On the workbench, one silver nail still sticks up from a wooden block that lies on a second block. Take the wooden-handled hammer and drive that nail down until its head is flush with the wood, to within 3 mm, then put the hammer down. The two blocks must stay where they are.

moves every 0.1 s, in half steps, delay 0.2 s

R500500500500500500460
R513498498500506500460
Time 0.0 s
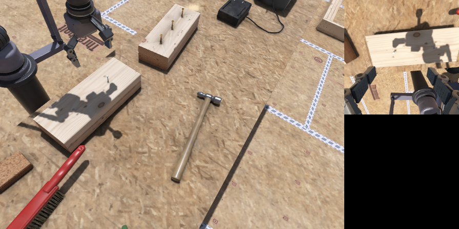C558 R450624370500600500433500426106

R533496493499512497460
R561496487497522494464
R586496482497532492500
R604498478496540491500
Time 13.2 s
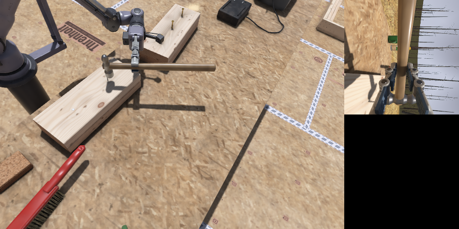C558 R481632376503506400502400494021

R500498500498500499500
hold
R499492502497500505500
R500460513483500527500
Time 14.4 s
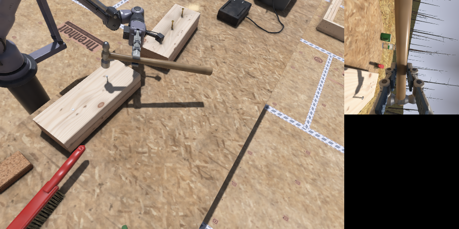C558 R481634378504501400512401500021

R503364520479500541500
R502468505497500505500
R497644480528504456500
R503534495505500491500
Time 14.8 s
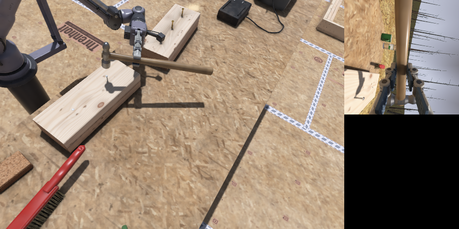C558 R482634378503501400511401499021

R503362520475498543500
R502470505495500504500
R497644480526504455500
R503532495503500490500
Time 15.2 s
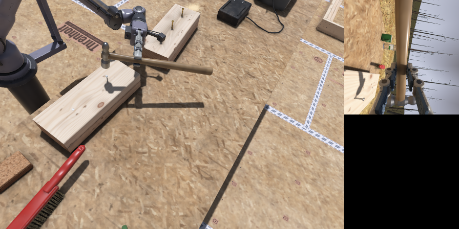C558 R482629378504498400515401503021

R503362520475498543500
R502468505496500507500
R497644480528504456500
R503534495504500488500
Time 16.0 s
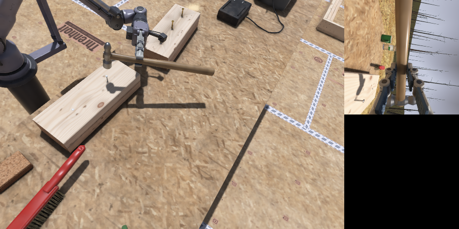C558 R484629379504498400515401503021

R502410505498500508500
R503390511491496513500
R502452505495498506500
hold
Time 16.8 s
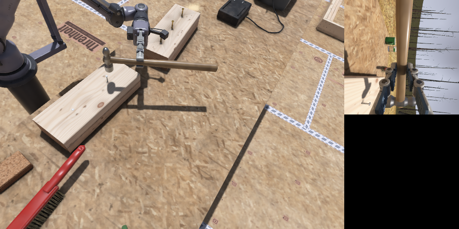C558 R485632377504505400503400495021

R486576484504504493500
R492690446530510448500
R499542484506504489500
R503360542479494545500
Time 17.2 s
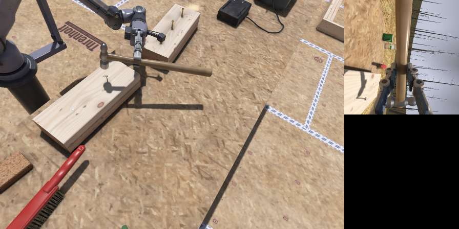C558 R482644374501505400500400495025

R502470514499498506500
R496652455528508451500
R502576465519504465500
R504414509499498506500
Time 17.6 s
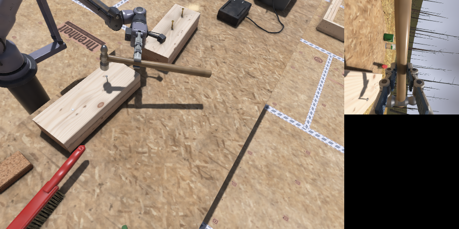C558 R483644374501506400500400494025

R503394520493496514500
R501452507
hold
hold
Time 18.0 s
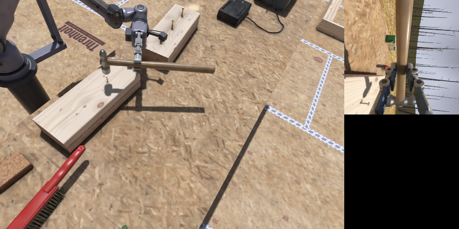C558 R483631375502506400504400494021

R499456527484504526500
R499442540477508540500
R496574491503510495500
R492688437525510448500
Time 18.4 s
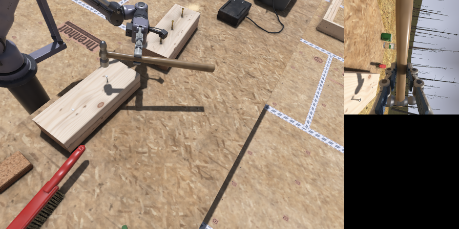C558 R483625380499497400519402503021

R499546481505502487500
R505362555481496544500
R503454524496498512500
R495642450523506456500
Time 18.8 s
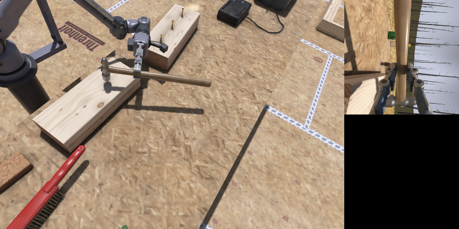C558 R483631378497498400516401502022

R499558477508502481500
R502362553479496543500
R503428533490496519500
R495630454520506458500
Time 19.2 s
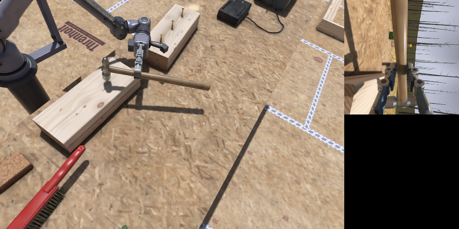C558 R483632378497499400515401501022

R499592463513504471500
R502382544482496538500
R503394547486496531500
R494598468517506468500
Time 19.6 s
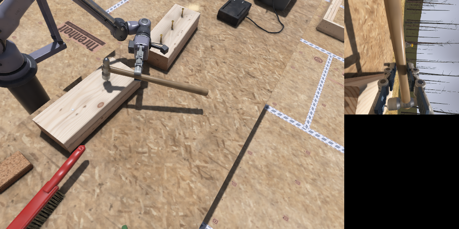C558 R484634378497500400513401500023

R498638440523506451500
R503470490502500492500
R504388527494496515500
R502424522494496511500
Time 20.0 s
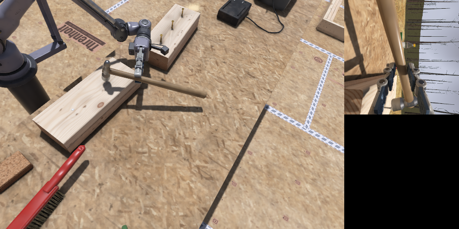C558 R483645372495509400498400491026

hold
hold
R500496500
R496496495504500500500
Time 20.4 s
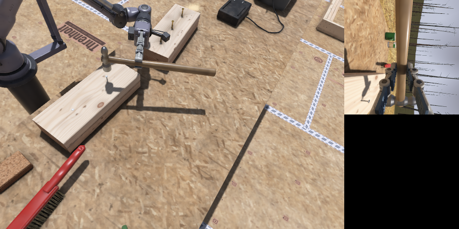C558 R484632376497505400504400495021

R487498486512502502500
R475502474521502502500
R465508464531504501500
R461518454538508500500
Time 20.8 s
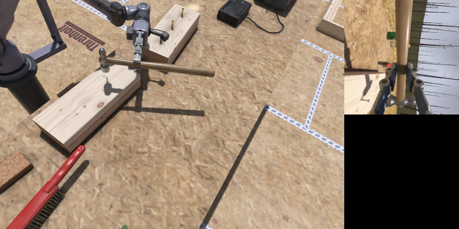C558 R481632373496514401504401486021

R460530452541510499500
R465536455542512497500
R469536459542514497500
R473532461542514497500
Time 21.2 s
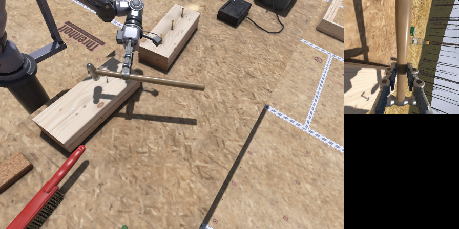C558 R473638363490544411500410456021

R477528463543514495500
R481520467541516495500
R486512470540516492500
R489506474540516492500
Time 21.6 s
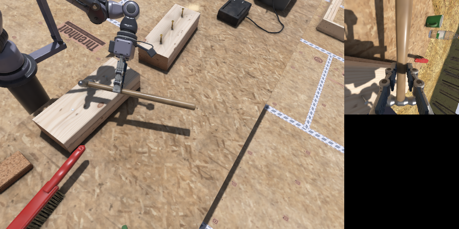C558 R467645355484570431489429430021

R491506477540516492500
R492508480540514489500
R494510481541514487500
R495512484541514487500
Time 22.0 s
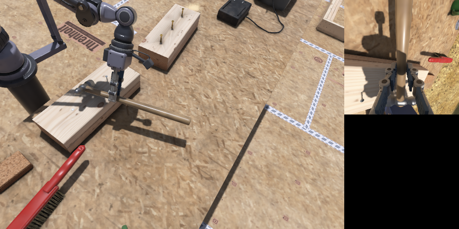C558 R466646350483587455477452416021

R494514486541512487500
R495516488539510486500
R495518488540508485500
R497514492533504488500
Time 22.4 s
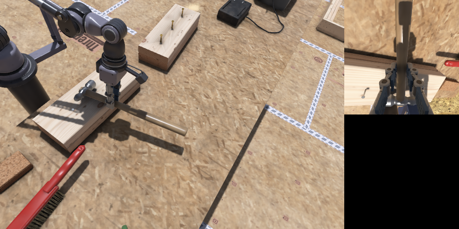C558 R464650347492599489463486408021

R498508495525502491500
R498504499514502494500
R498500499
R500498500502500501500
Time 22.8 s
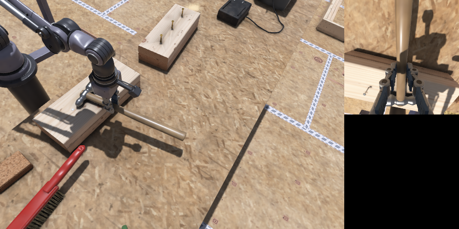C558 R464653346501600508460508408021

hold
hold
R498500499
R498504499
hold
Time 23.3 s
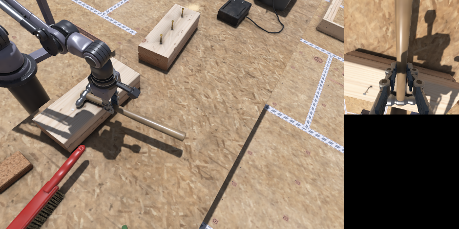C558 R464653346501600509460508409021

hold
hold
R500502500501500498510
hold
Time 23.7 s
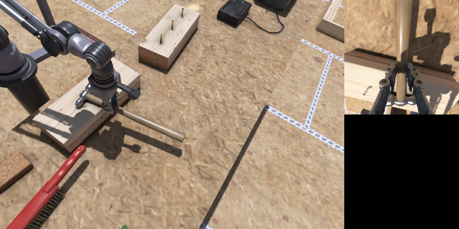C558 R464653345500600509460508409021

hold
hold
R499506502
R501516503499500502500
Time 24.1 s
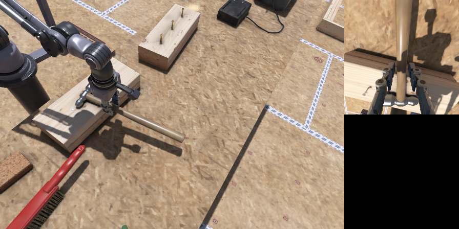C558 R464654345500600509460508409031

R501522503498498504500
R501520503
R499512502499500502500
R500506500
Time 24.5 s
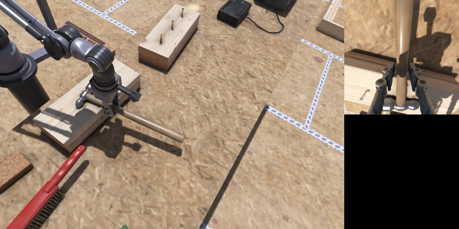C558 R464657346499600508461507408031

hold
hold
hold
R500500500500500500469
hold
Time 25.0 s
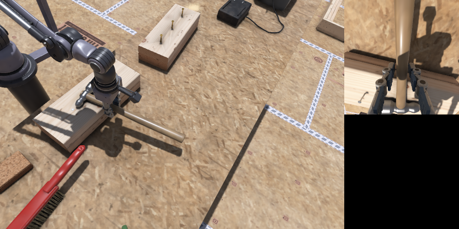C558 R464658346498600508461507408031

hold
hold
hold
hold
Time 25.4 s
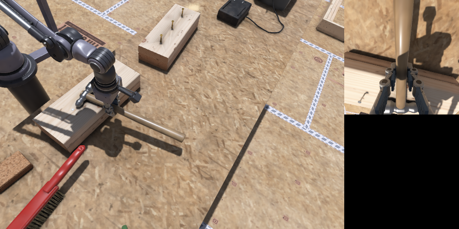C558 R464658346498600508461506408020

R500492500492500503500
R500484500483498507500
R501478503477496510500
R501474503470494514500
R502472505462492516500
R504474509459490517500
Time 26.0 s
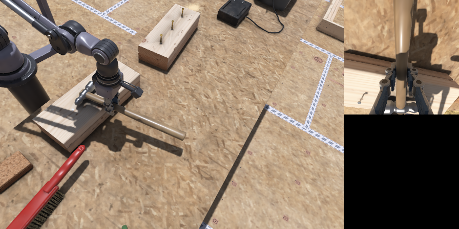C558 R464656346494600497462495408020

R507478513460486515500
R510480516459484514500
R509480521459484513500
R513478523459484513500
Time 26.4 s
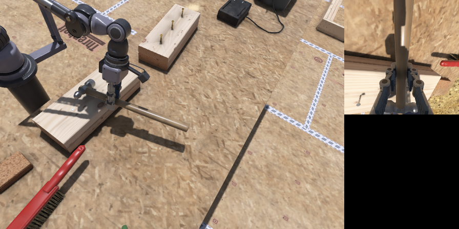C558 R465650348485591463474460412020

R516474526460484511500
R516468529459484510500
R517462532460482508500
R521460534458482507500
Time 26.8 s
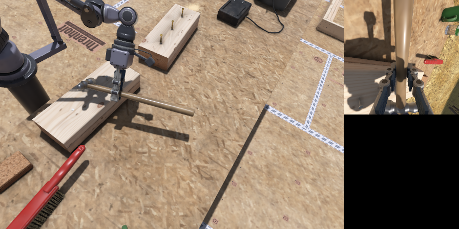C558 R468645353485574434488433427020

R523460537458484507500
R525462538457486505500
R527466539455488504500
R529472540456488502500
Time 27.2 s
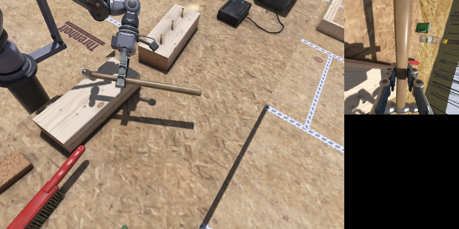C558 R473637361492549413499413451020

R530480538459490501500
R529486535462494503500
R524494528470496502500
R518498518479498500500
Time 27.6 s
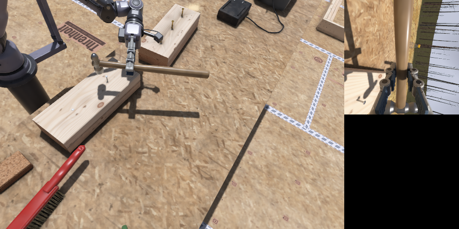C558 R478632368499522402503402478020

R509500509488500501500
hold
hold
hold
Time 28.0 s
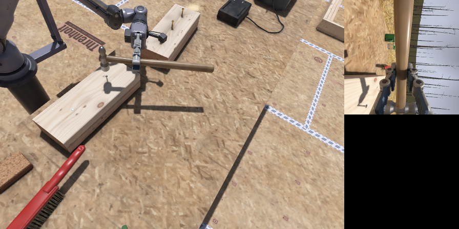C558 R482632373500505400503400495020

hold
R502456510488498527500
R502444517480496542500
R498578495504502493500
R493692469526508446500
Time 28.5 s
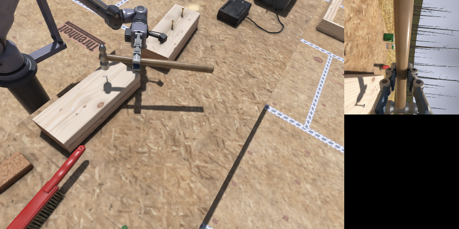C558 R482626374501499400516401501020

R498542490504502488500
R501362523481496544500
R500468509500498509500
R494644477525506457500
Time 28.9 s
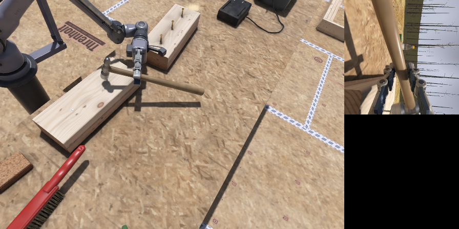C558 R482637373500501400509400499022

R499530493503502490500
R501360523479496543500
R498468508498498508500
R494644477523506456500
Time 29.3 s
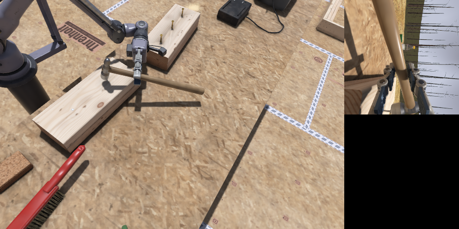C558 R482637373500502400510400498022

R499534493504502488500
R501362523478496543500
R500468509496498507500
R493652474526506450500
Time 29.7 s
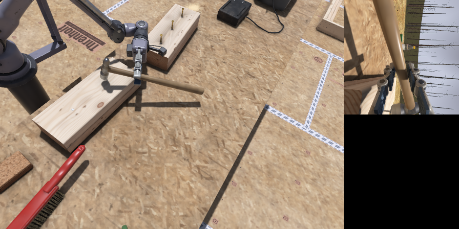C558 R482637373500502400510400498022

R499574481516504465500
R502412505496498507500
R502388513493496514500
R500450504
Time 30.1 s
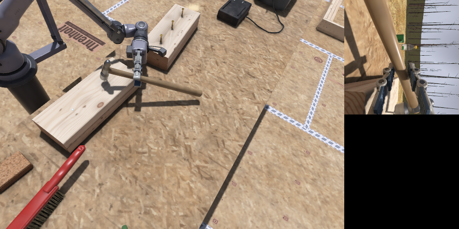C558 R482646371499509400497400491026

hold
hold
R504456531474500527500
R505442550457498543500
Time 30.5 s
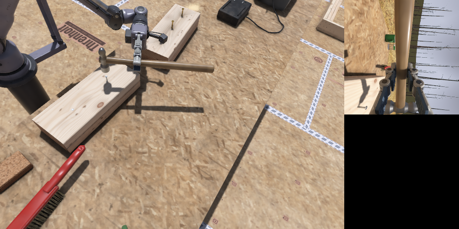C558 R483632372501506400503400494020

R497574501487502495500
R489688444521504448500
R496540482504502488500
R505364546482500543500
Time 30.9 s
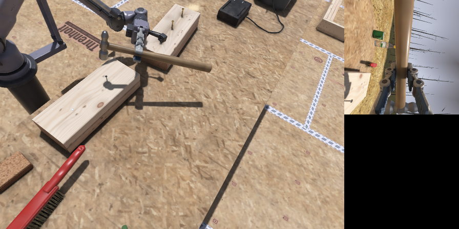C558 R483639374500493400506400507020

R501472512499498506500
R489642451523502456500
R498532483504500488500
R507362547480498542500
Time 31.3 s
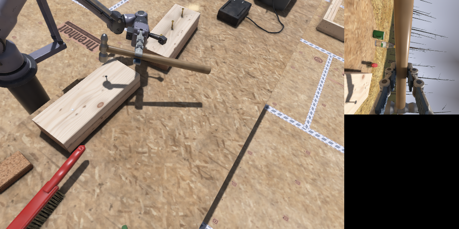C558 R483634376501491400513401509021

R500472513497498505500
R489650447526502450500
R495574457516502465500
R503412508498500508500
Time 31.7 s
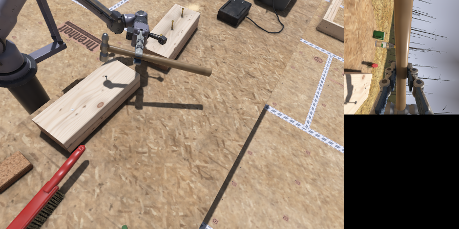C558 R483640374500494400507400506021

R504390522492498516500
R500454509
R500490500
hold
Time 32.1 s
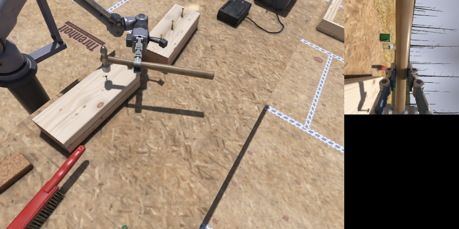C558 R483633373500496400505400504021

R501494503499498506500
R506468510499498527500
R508464511505500539500
R495574470523504491500
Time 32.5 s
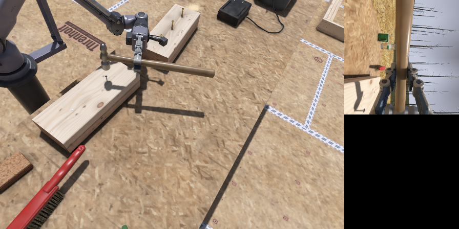C558 R483631373501494400508401506020

R482668439532506444500
R494544481506502485500
R512374547481496549500
R513360557479494548500
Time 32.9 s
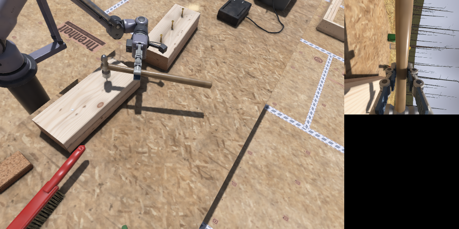C558 R482646367499508400501400492026

R502446522492498516500
R489596465514504464500
R483682434528508433500
R494546481507502483500
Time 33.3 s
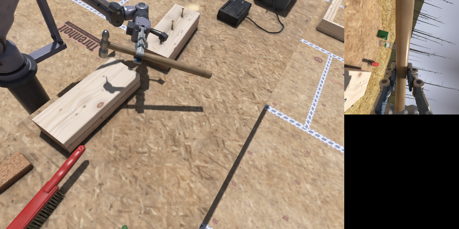C558 R484628374501499400521402502021

R512372549483496550500
R515358558478494550500
R504446522491498518500
R489594465514504464500
